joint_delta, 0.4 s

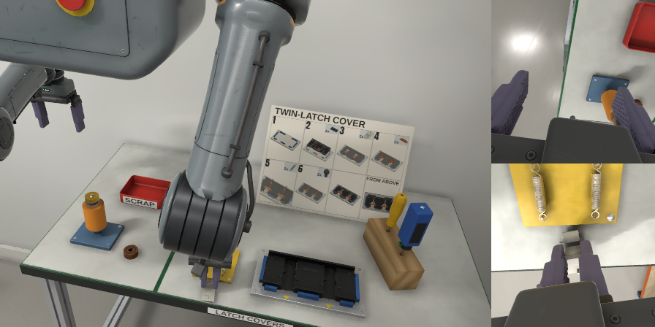R joints -37 -4 -11 90 17 -53 -16, 129 -164 836, 0 0 -100, 14 -99 0, 17. L joints -10 -5 14 110 4 -100 -18, 361 309 1049, 0 -6 -100, -1 -100 6, 94. Torso joints 725. Base. Camera -504 -308 1614, 82 11 -56, 19 -98 8

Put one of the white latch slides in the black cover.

R489606429577459434387492 B500500500
